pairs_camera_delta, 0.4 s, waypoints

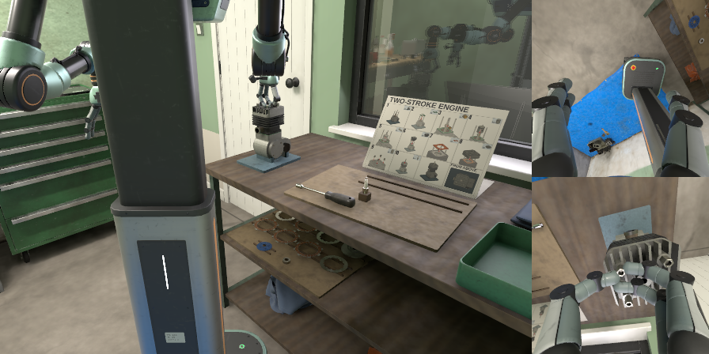R 14 -271 1390, 2 92 40, -57 -32 76, 0, tips 0 -9 130, 12 11 132, -12 -2 126. L -475 -137 1106, 3 92 39, 100 -2 -3, 126, tips 0 75 145, 12 -74 147, -12 -74 147. Base. Camera 540, -2 -92 -40

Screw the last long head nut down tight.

R: position x=-1 y=+2 z=-4 rotation rx=+1.8 ry=+49.9 rz=+22.0 thumb thumb_x=+0 thumb_y=+17 thumb_z=-14 index index_x=+0 index_y=-21 index_z=-12 middle middle_x=+0 middle_y=-6 middle_z=-5 | L: position x=+0 y=+0 z=+0 rotation rx=+0.0 ry=+0.1 rz=-0.1 | base forward=+0 left=+0 turn_left=+0.0
